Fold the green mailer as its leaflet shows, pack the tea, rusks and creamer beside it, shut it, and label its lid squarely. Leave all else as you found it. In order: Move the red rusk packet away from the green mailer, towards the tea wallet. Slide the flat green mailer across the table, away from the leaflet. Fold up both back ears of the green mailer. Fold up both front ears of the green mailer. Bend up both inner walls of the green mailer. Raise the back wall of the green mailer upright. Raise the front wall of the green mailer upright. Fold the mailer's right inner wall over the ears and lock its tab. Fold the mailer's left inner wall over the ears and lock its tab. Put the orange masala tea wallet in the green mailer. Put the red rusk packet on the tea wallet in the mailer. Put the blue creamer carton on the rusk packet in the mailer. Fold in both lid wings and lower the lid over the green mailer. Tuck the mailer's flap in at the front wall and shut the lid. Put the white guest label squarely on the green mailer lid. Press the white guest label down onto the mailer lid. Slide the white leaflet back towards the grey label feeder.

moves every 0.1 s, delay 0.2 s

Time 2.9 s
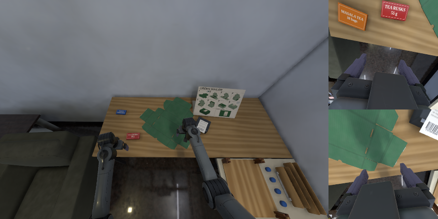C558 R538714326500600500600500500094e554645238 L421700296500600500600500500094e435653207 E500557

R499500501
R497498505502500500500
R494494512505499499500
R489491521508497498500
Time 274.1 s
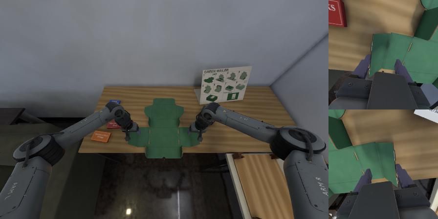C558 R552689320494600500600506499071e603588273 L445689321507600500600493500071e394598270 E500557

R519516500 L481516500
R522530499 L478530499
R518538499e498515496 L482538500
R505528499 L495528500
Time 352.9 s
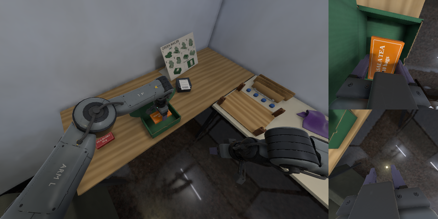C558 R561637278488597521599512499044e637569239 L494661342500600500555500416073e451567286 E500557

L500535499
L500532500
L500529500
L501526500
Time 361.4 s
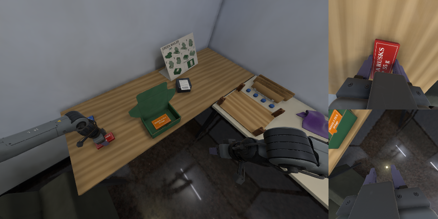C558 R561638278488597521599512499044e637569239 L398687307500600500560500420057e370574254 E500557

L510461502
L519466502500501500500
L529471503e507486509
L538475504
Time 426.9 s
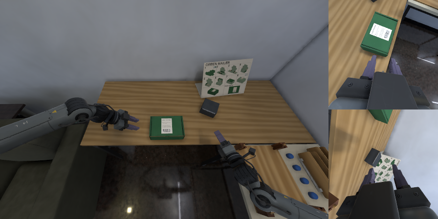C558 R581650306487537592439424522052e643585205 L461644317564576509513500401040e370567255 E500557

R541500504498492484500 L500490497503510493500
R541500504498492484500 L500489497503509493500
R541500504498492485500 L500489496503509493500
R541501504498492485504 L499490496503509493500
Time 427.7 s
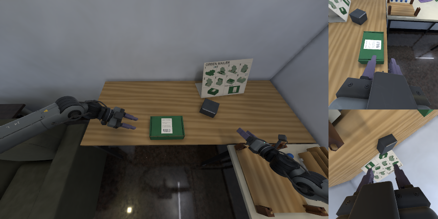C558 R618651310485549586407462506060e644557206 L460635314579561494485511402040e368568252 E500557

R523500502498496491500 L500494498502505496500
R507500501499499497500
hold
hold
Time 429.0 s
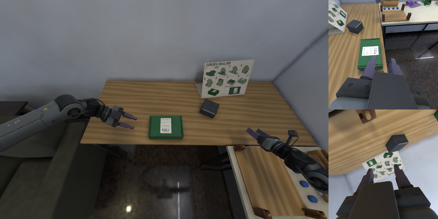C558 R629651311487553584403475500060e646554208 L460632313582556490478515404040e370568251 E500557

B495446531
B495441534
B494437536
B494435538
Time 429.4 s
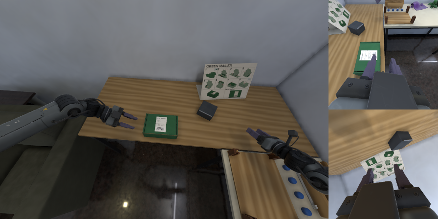C558 R629651311487553584403475500060e647554208 L460632313582556490478515404040e371568250 E500557

B494433539
B494433539
B494434539
B495436538
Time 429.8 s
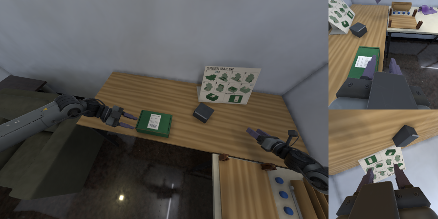C558 R629651311487553584403475500060e648554209 L460632313582556490478515404040e371568250 E500557

B495438536
B495443533
B495448530
B495454527
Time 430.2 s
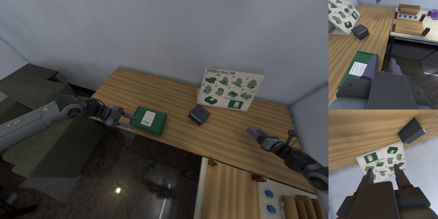C558 R629651311487553584403476500060e647554208 L460632313582556490478515404040e371568251 E500557

B496461523
B497469518
B497477513
B498486509
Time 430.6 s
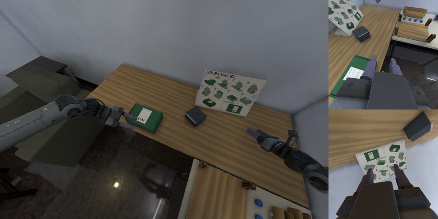C558 R629650311487553584403476500060e645554208 L461632313582556490478515404040e369568252 E500557

B499494504
hold
hold
hold
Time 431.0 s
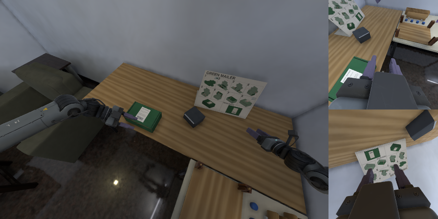C558 R629651311487553584403475500060e644554207 L460632313582556490478515404040e368568253 E500557

hold
hold
R500504500e500504500 L500504500e500504500
R500510500e500510500 L500510500e500510500
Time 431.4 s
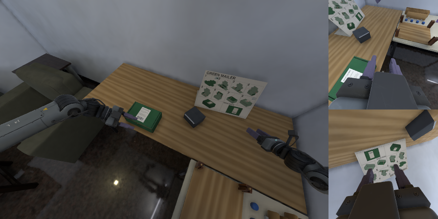C558 R629651311487553584403475500060e644554207 L460632313582556490478515404040e368568253 E500557

R500518500e500517500 L500517500e500517500
R500523500e500523500 L500523500e500522500
R500527500e501527500 L500528500e500525501
R500525500e501525500 L500526500e500523500
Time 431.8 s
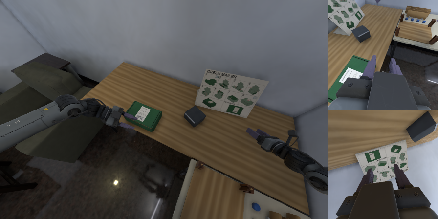C558 R629651311487553584403475500060e644556207 L460633313582556490478515404040e369569253 E500557

R500522500e500522500 L500522500e500522500
R500520500e500521500 L500520500e500521499
R500521500e500521500 L500521500e500521500
R500521500e500521500 L500520500e500521500
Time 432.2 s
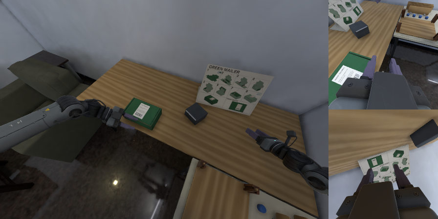C558 R629652311487553584403476500060e644557207 L460634313582556490478515404040e369570253 E500557

R500519500e500518500 L500518500e500520499
R500513500e499513500 L500513500e499517499
R500506500 L500506500
hold
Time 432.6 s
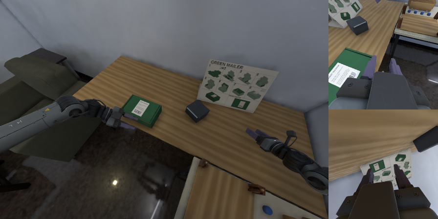C558 R629652311487553584403475500060e644556207 L460634313582556490478515404040e369569253 E500557

hold
hold
hold
R512502515500499500514
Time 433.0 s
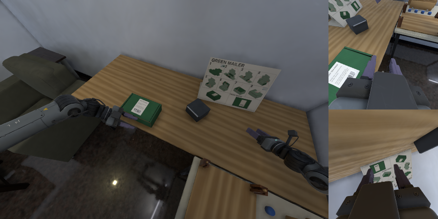C558 R629651311487553584403475500060e644554207 L460633313582556490478515404040e369568253 E500557

R523503530500499500521
R527502536500499500500
R527503535500498500528
R528503534
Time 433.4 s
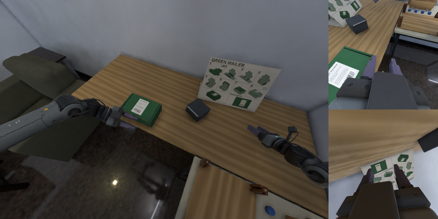C558 R636652319486553584403475499061e645564207 L460633313582556490478515404040e368568253 E500557

R528503534500499499512
R528503535500499499500
R527503534500499500500
R527503534499499500500
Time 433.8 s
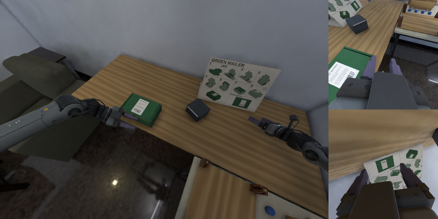C558 R648653335484553583403476496094e643585211 L460633313582556490478515404040e369568253 E500557

R525504531499499499500
R515502520500499499500
R505500507
R502501499
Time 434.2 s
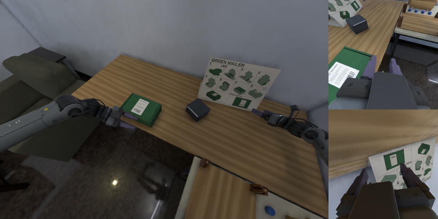C558 R659655349482553583403476494094e637596227 L460633313582556490478515404040e368568253 E500557

hold
hold
hold
hold
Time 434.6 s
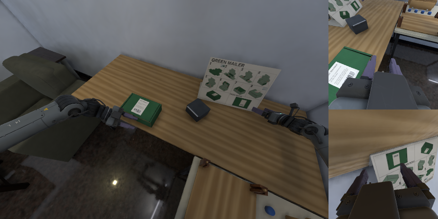C558 R660655350482553583403476494094e636595228 L460633313582556490478515404040e369568253 E500557

R501500500
hold
hold
hold
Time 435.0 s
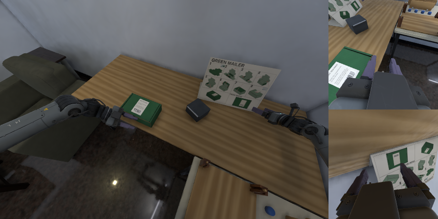C558 R660655350482553583403476494094e636595228 L460633313582556490478515404040e369568253 E500557

R498506510
R496513519
R493514524
R494513523
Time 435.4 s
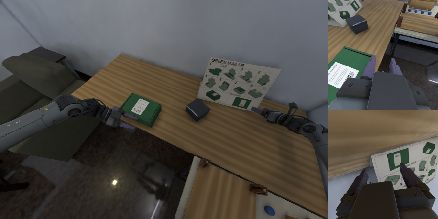C558 R659658354482553583403476494094e633597234 L460633313582556490478515404040e368568253 E500557

R494511518
R493508512
R491504504
R489501496
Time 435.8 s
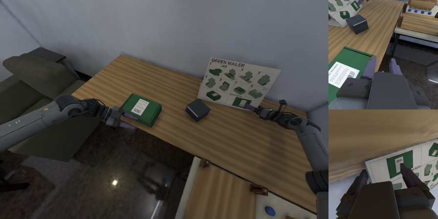C558 R656662362482553583403476494094e627599245 L460633313582556490478515404040e369568253 E500557

R490499490
R489499488
R488500488
R487500488
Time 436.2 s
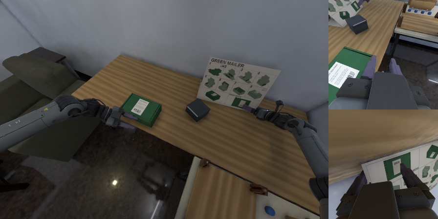C558 R651662359482553583403476495094e631601237 L460633313582556490478515404040e368568253 E500557

R487500487
R489500488
R493500493
hold
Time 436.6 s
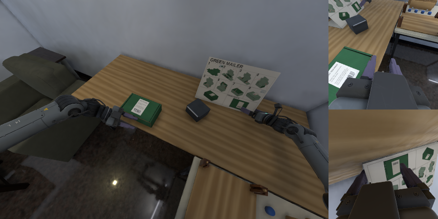C558 R646662353482553583403476495094e634601228 L460633313582556490478515404040e368568253 E500557

hold
hold
hold
hold
hold
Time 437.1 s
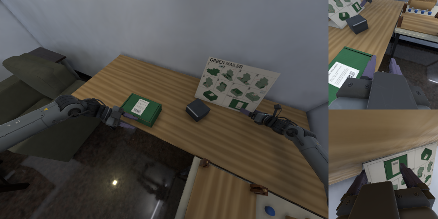C558 R645662353482553583403476494094e635601227 L460633313582556490478515404040e369568253 E500557

R500501499
hold
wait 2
R501498501501497504500
R501497501503493508500
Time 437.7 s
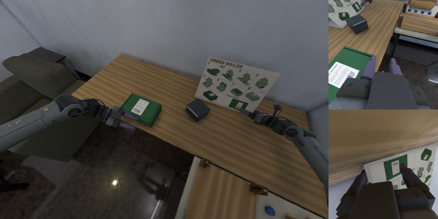C558 R645662353482553583403476494094e635601227 L460633313582556490478515404040e369568253 E500557

R501496500503492508500
R500497499503493507500
R497498495502495505500
R494499490501497503500
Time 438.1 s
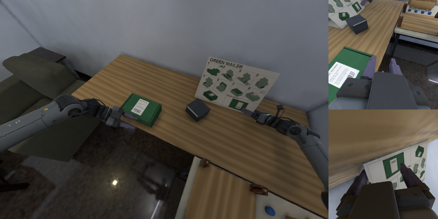C558 R646661353467546582408466483094e633601232 L460633313582556490478515404040e368568253 E500557

R493499487
R491499486
R490500485
R490500486
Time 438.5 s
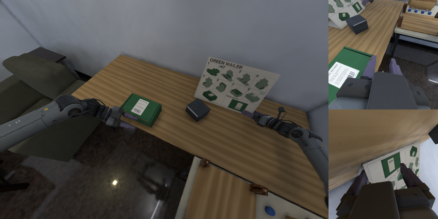C558 R643661348464545582409464480094e635601225 L460633313582556490478515404040e369568253 E500557

R490500486
R491499487
R495499492
R498500497
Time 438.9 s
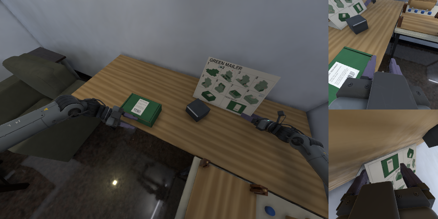C558 R638660341464545582409464480094e638599217 L460633313582556490478515404040e369568253 E500557

hold
hold
R505496492
R509491483e507489484
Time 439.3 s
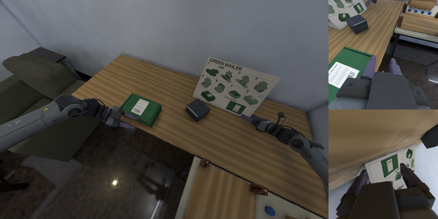C558 R638660341464545582409464480094e638598216 L460633313582556490478515404040e369568253 E500557

R509488479
R504485479
R495479479e512455485
R485476478
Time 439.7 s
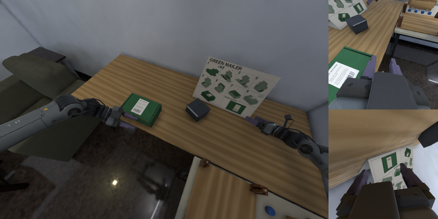C558 R641655332464545582409464480094e642590209 L460632313582556490478515404040e368568253 E500557

R477473477e504423510 L500500500
R474471476e497426514
R477469475e492438508
R477470474
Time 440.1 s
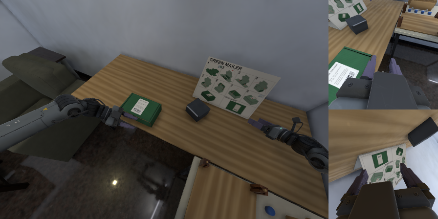C558 R632643322464545582409464480094e644558211 L460632313582556490478515404040e368568253 E500557

R477469475
R478472478
R486483487
hold
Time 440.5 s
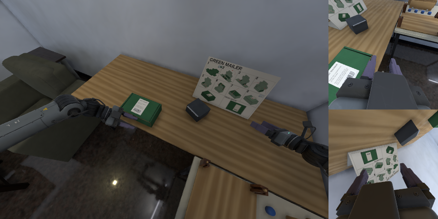C558 R622629311465545582409464481094e639536210 L460632313582556490478515404040e368568253 E500557

hold
R500500500
L498497499
L488485496
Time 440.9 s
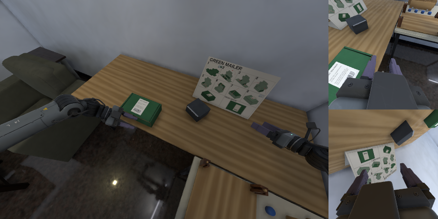C558 R621628310464545582409464480094e638535210 L460632313582556490478515404040e368568253 E500557

L478471493
L472465491
L472465490
L473465491
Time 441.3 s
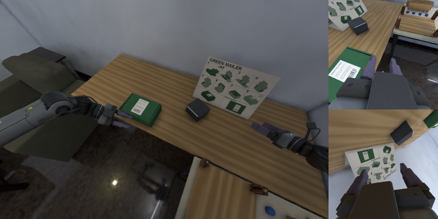C558 R621628310464545582409464480094e638535210 L452622310582556490478515404040e364564245 E500557

L475467491
L485479494
hold
hold
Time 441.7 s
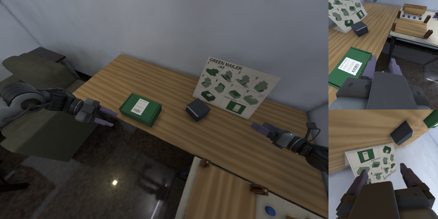C558 R621628310464545582409464480094e638535210 L442609307582556490478515404040e360561238 E500557

hold
hold
L499500500
hold
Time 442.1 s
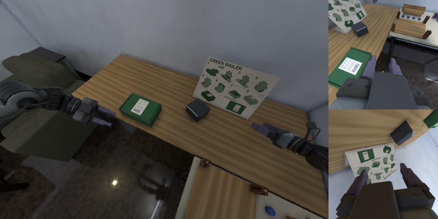C558 R621628310464545582409464480094e638535210 L442608307582556490478515404040e360561238 E500557

hold
hold
hold
hold
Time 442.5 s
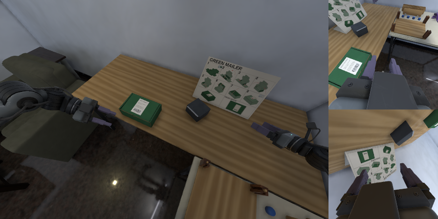C558 R621628310464545582409464480094e638535210 L442608307582556490478515404040e360561238 E500557

hold
hold
hold
hold
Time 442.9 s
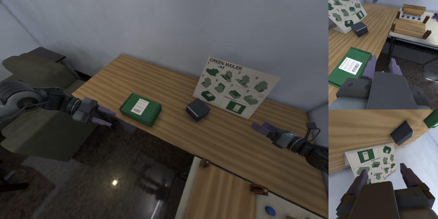C558 R621628310464545582409464480094e638535210 L442608307582556490478515404040e360561238 E500557

done
